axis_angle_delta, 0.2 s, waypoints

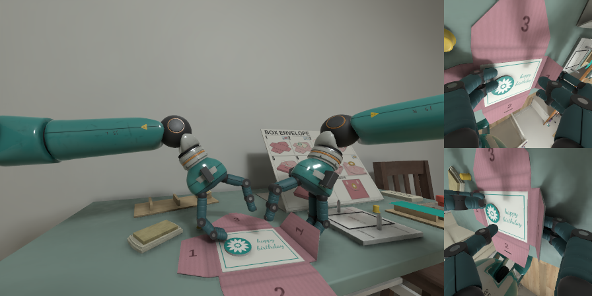R 517 -65 35, -20 52 -83, 27 -78 -56, 66, tips 0 -42 142, 12 42 143, -12 41 143. L 523 35 38, 4 -58 -81, 39 -74 55, 66, tips 0 42 141, 12 -41 142, -12 -41 142. Base. Head 9 0. Camera 185 14 192, 99 15 0, 15 -99 0

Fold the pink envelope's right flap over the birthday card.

right position: -0.5 1.0 0.0; rotation: 0.69 -0.37 -0.62 0.1; gripper: 6.6; thumb: 0.0 0.0 0.0; index: 0.0 -0.1 0.1; middle: 0.0 -0.1 0.0
left position: -0.1 -0.1 -0.5; rotation: -0.73 0.68 -0.08 0.5; gripper: 7.1; thumb: 0.0 0.0 0.0; index: 0.0 -1.0 0.2; middle: 0.0 0.0 0.0
base: 0.0 0.0 0.0
head: -0.1 0.1
